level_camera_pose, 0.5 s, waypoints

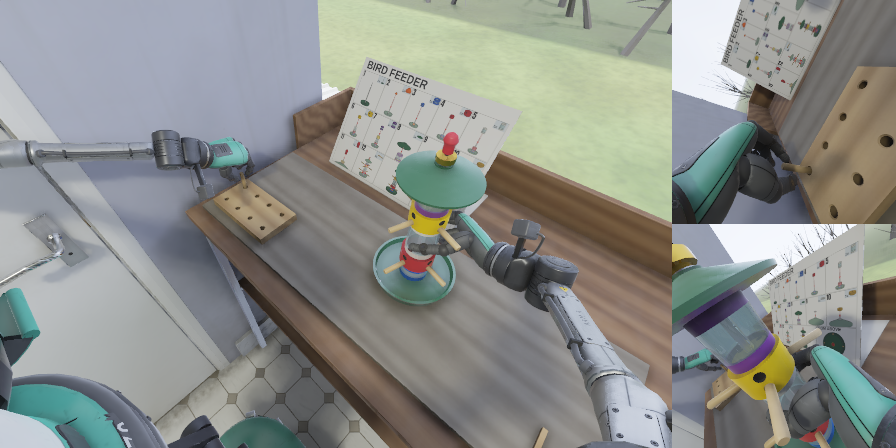R 147 462 387, -90 39 22, 23 -1 97, 42, tips 16 17 124, 23 72 125, 6 76 125, -10 44 56, -22 42 51. L -251 522 645, -9 90 43, -83 17 -52, 8, tips 15 -30 125, 16 -63 126, 6 -43 75, -10 -40 66, -21 -39 60. Base. Camera 1538, -1 74 67, 100 1 0
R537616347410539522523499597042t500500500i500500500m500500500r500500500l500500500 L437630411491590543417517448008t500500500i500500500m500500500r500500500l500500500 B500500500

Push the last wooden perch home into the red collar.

R537616346410539522524501597028t504547482i498476492m499479493r500499500l501500500 L437633411491590543417517448008
